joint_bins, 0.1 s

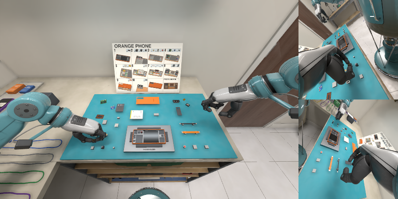R joints 46 64 -18 127 95 -83 -15, 400 -246 152, 0 0 -100, 42 91 0, 13, tips 17 27 106, 17 67 108, 6 43 74. L joints 26 59 -16 132 92 -82 -29, 334 214 61, -9 -1 -100, -16 99 0, 2, tips 18 -33 107, 19 -58 109, 7 -43 67. Torso joints 261. Base. Head 0 46. Camera 167 0 467, 70 0 -72, 0 -100 0

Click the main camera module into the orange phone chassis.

128 128 128 128 128 128 128 36 128 128 128 128 128 128 128 128 128 143 113 113 125 117 123 140 1 128 128 128 128 128 128 128 128 128 128 128 128 128 128 128
